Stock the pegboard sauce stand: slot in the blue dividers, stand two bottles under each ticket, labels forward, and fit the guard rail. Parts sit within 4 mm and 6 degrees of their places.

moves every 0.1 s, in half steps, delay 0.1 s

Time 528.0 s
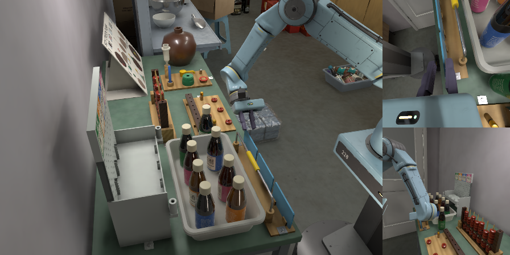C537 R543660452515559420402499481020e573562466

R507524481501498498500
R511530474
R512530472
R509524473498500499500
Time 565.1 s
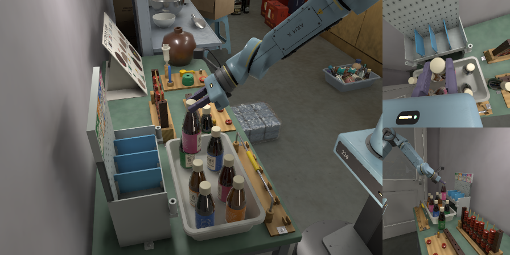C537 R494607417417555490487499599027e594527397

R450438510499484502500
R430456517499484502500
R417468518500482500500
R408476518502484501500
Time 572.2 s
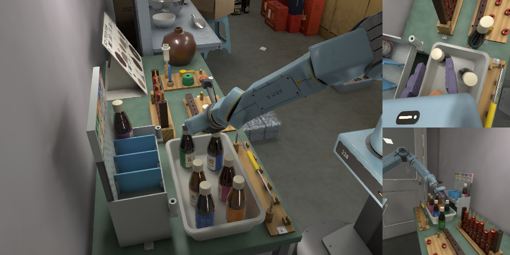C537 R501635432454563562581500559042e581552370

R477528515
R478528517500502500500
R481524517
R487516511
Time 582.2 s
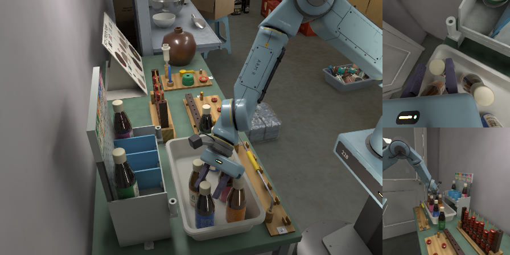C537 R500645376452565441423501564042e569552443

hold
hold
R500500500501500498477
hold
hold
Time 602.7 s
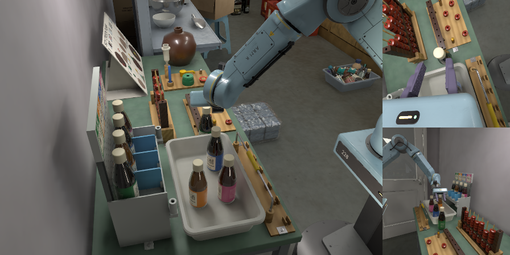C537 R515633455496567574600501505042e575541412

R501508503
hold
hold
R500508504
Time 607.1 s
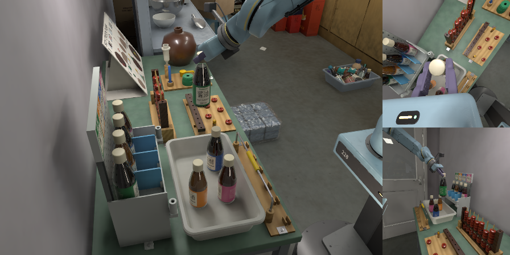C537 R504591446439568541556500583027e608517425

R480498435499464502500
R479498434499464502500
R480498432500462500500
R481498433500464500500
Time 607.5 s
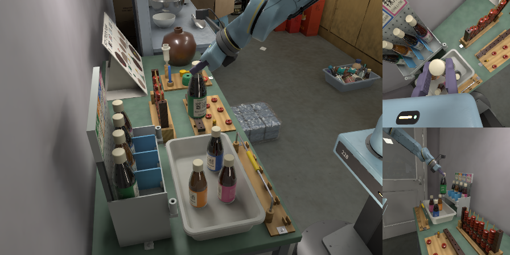C537 R499591431430568522530501595027e608517425

R481498433499464502500
R480498432499462502500
R480500435500462500500
R482500436500464500500
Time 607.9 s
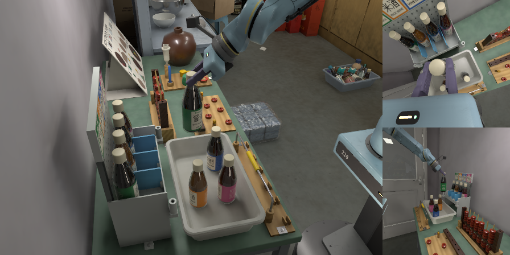C537 R495591416426568501502501600027e605519430

R482498432500462500500
R482498432500462500500
R482500436500464500500
R481500433499464502500
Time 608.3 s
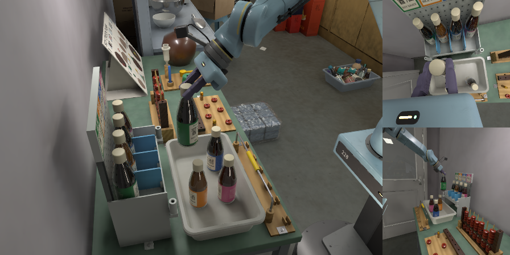C537 R491591402429568481474500597027e597525440

R482498432499462502500
R480500435498462499500
R475500444498464499500
R468500451500464500500
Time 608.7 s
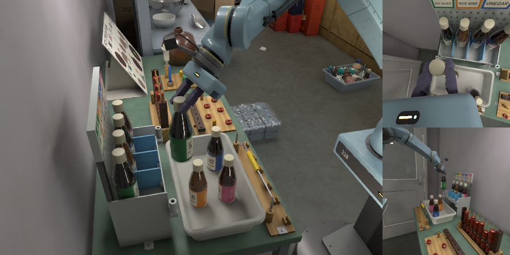C537 R487591387438568462448501585027e585537450

R461500460499462502500
R453502470499464502500
R453506481500470500500
R461508484500476500500
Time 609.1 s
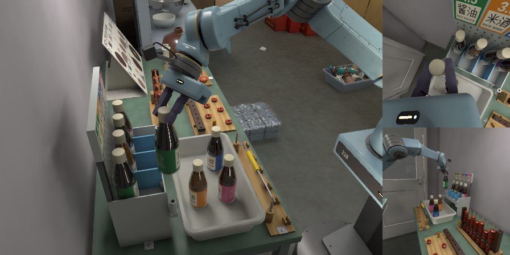C537 R478592379450568446427500568027e570557454

R469508489497484501500e461562484
R478508494497490501500e472546488
R489506498e484528495
R497502498e495508497
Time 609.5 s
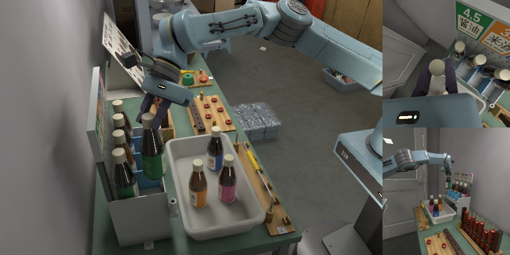C537 R471595376459568439418501557027e561570450

hold
R500498500
hold
hold
R498504499501500498500
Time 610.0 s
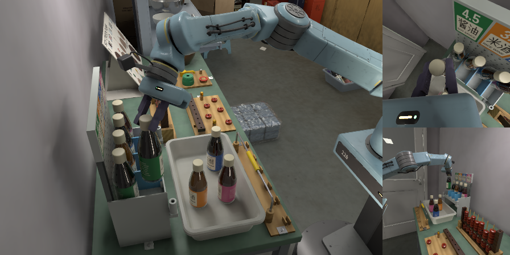C537 R470595376459568439418501557027e560571450

R497512498
R493526496501502498500
R490540497502502497500
R492556498502502497500
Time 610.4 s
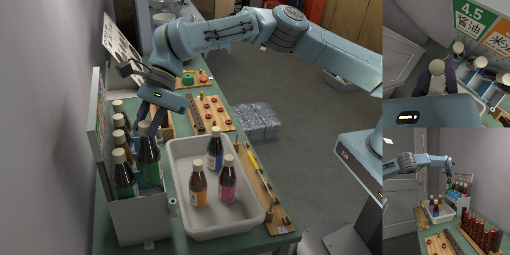C537 R469600375459569440418501558027e559572449

R496562500
R500552500
R500540500
R502524501
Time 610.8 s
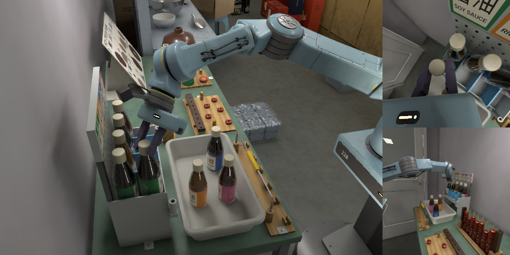C537 R468612375459570441419502558027e557578449

R501510503
hold
hold
R500498500
hold
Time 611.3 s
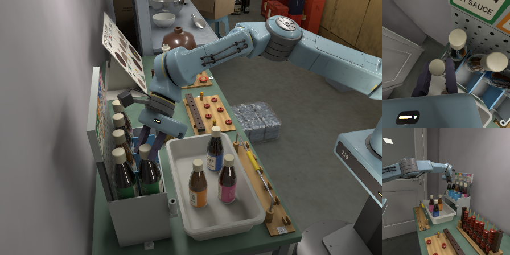C537 R468614375459570441419502558027e557580450

hold
hold
R500500500500500500515
hold
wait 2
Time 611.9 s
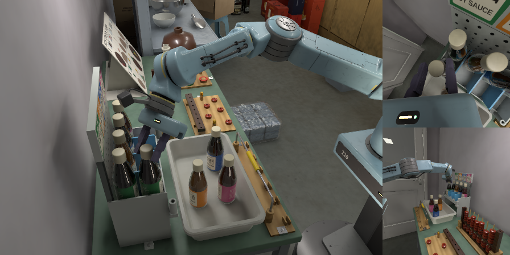C537 R468614375459570441419502558037e557580450

hold
R501500503
R501496505
R505486512
R509474519
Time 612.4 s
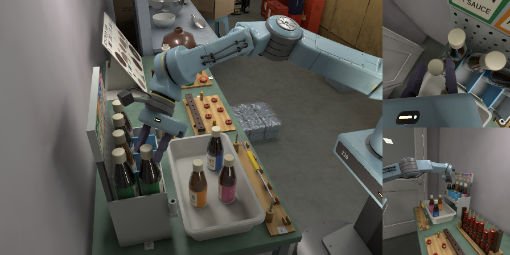C537 R468614375459570441419502558042e557579450

R515464525501504498500
R520460526503508499500
R522462522504516498500
R524470519506522494500
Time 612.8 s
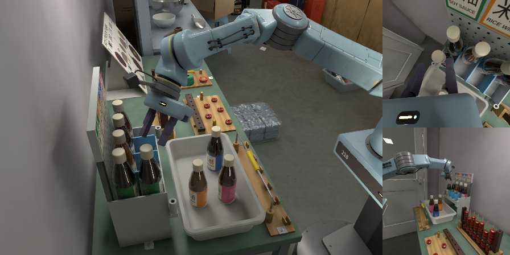C537 R471607380458570443420502561042e561573454

R523478511507528492500
R525486505509532493500
R525490501509534493500
R527490502508536491500
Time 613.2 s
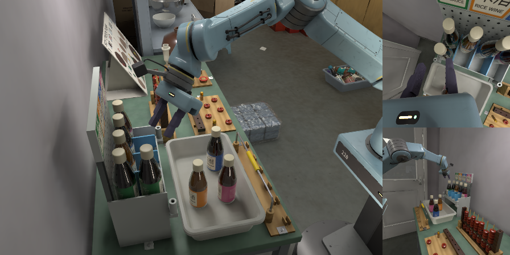C537 R477601383450576458437501578042e568558453

R526488504506536490500
R526490504506536490500
R526490504506536490500
R527488502504534489500
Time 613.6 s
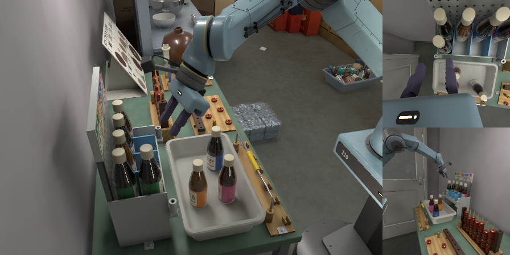C537 R482599384446581477461501592042e576544443

R525492501503534490500
R525496501502536492500
R523502500501536494500
R520508502501536494500
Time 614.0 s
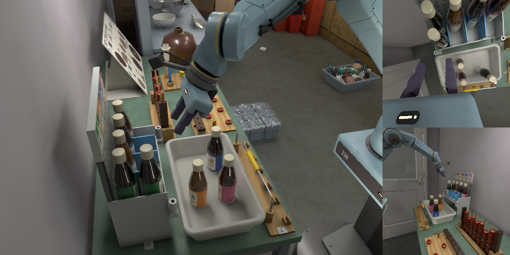C537 R488597384448585493487500599042e581536433

R517518503500536496500
R515522502501536498500
R512526503500538500500
R511528502500538500500
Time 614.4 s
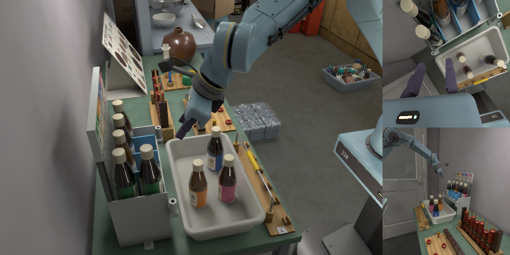C537 R492601385450586507515500599042e583533424

R513528501501536503500
R513526501502536504500e498502468
R512524503502536504500
R510526503503536506500
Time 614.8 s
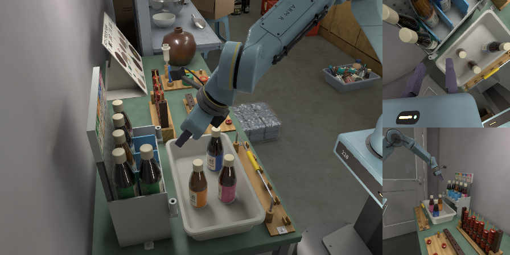C537 R494606385452585520539500592042e583533416

R512526503505536508500
R513526501505536508500
R512526503506536506500
R512526503508534507500
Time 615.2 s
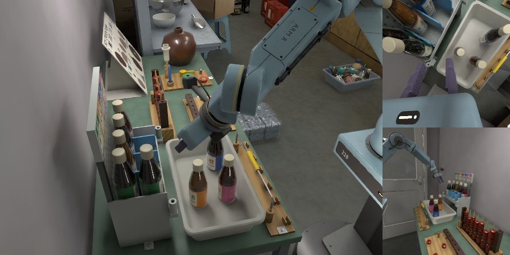C537 R497613386456581538565500576042e582535407

R513524501509534508500
R513522501511534509500
R512524503511534509500
R512524503514534508500
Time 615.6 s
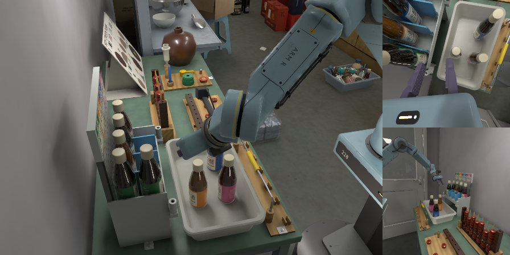C537 R500618386463575554583500556042e580539398

R514524504515532506500
R513524501513532505500
R515524502513534505500
R515524502514534504500
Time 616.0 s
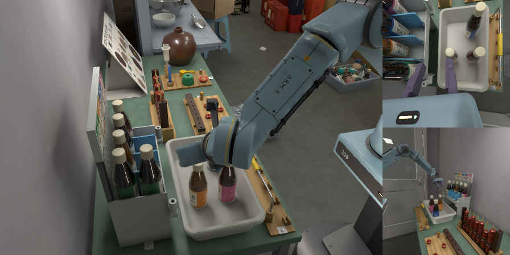C537 R503623386475567570594501534042e577545388

R512528503512530503500e480542472
R509532505511524502500
R507536509509518501500
R504534509504510500500
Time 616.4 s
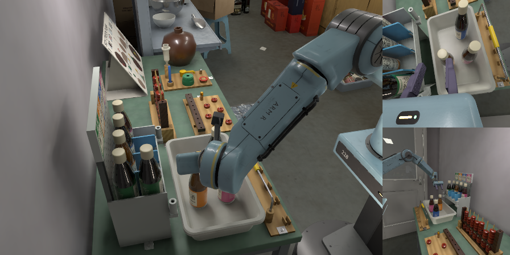C537 R505630387489560579599501513042e573554381

R501528510502504501500
R500520507
R501510503
hold
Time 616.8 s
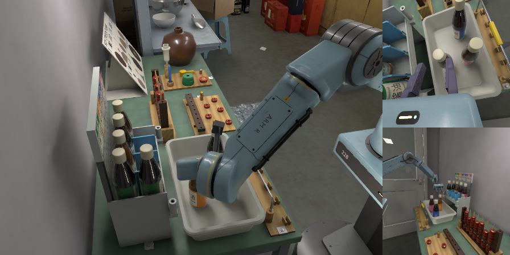C537 R506635389491559580599501510042e571559379

hold
hold
R498506503
R497512510
R495522520500498500500
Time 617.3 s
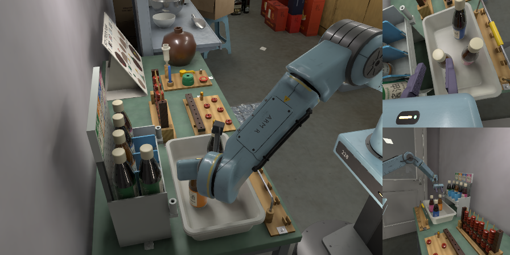C537 R506636389491559580599501510042e570559380

R494530526500496500500
R493530528
R495524525
R497514517
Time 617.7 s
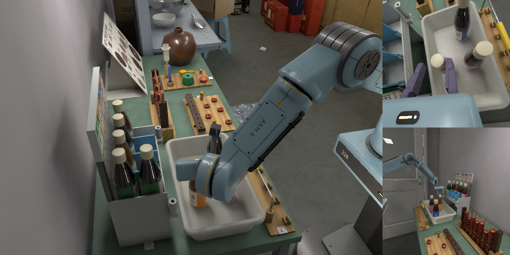C537 R504641395490559580599501512042e568561382

R498508511
hold
hold
hold
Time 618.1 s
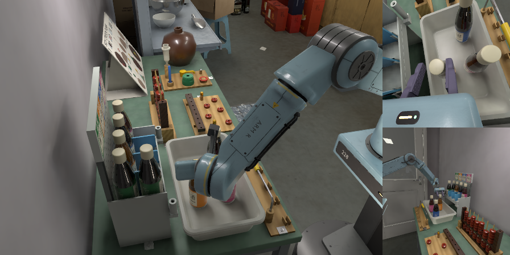C537 R504644397490559580599501512042e567562383

R500500500500498500477
hold
hold
hold
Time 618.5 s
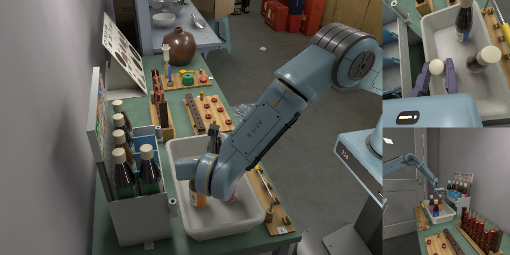C537 R504644397489559580599501513027e567561383

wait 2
R500498500
R500490500500500500490
R500480500500498500500
R498468499500490500500e511474513
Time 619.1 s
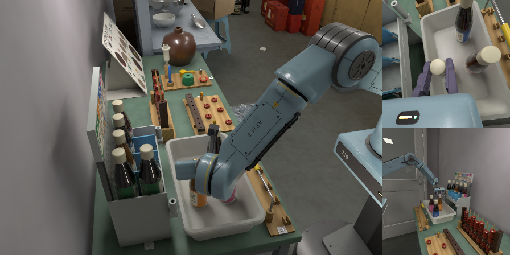C537 R504643397489559580599500513027e567561383

R498460499500482500500e518464517
R498456499499476502500e524456519
R497458498499468502500
R496462500502464501500
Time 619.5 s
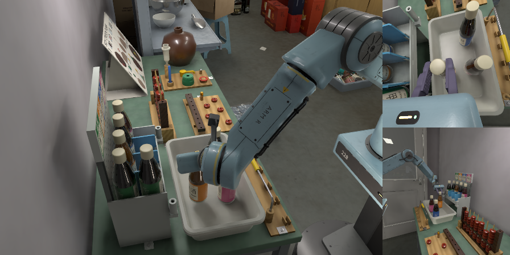C537 R503635397480559578597501525027e571554386

R496466500502462501500
R496468495500460500500
R495466497500460500500
R497468498500460500500
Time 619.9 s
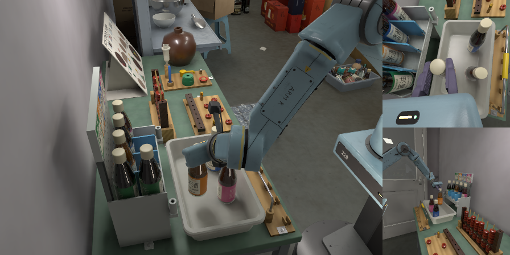C537 R502628397458559569586501552027e578543391

R498468496500460500500
R498468496500460500500e527462541
R496466495500462500500
R497468498500462500500
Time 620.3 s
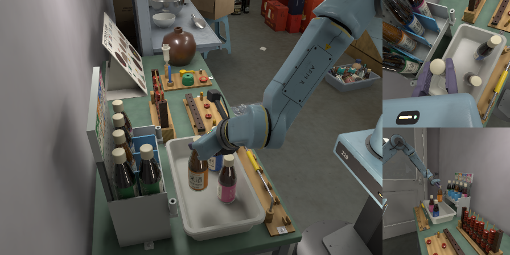C537 R501621396439559553566501575027e584534399

R499468495500460500500
R498468496499460502500
R498468496499462502500
R498468496502462501500
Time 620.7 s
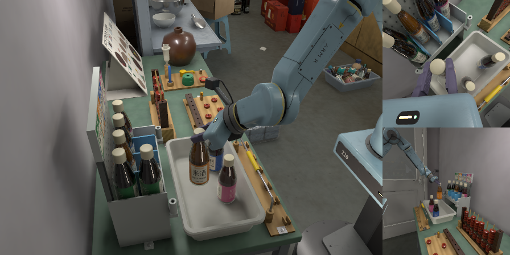C537 R500614395426559532540501592027e591527407

R499466495502460501500
R499468495500462500500
R500468496500462500500
R499466497500460500500
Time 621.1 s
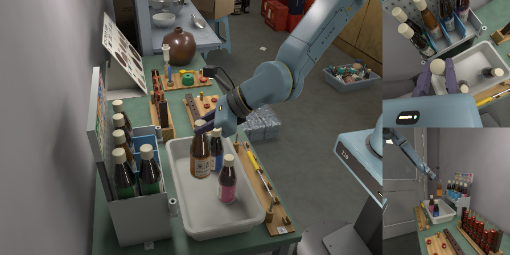C537 R500607394420559509511500599027e597523415

R499466497499460502500
R496470495499460502500
R494472494500460500500
R490474497500460500500
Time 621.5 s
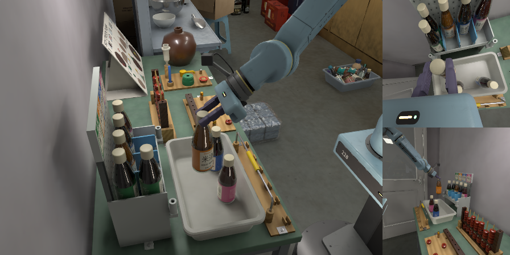C537 R500601393421559484481500598027e601521426

R485478498499460502500
R477482500499460502500
R472484500500460500500
R472486500500462500500
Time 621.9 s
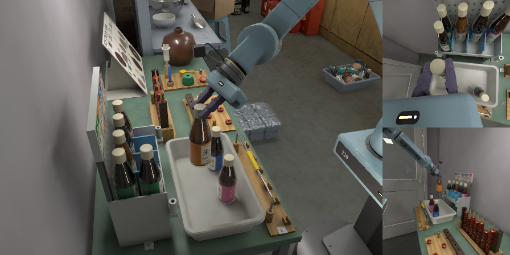C537 R497596392429559461452500588027e598525441

R472488500497462501500
R474488501497460501500
R474488501499460502500
R475488499499460502500
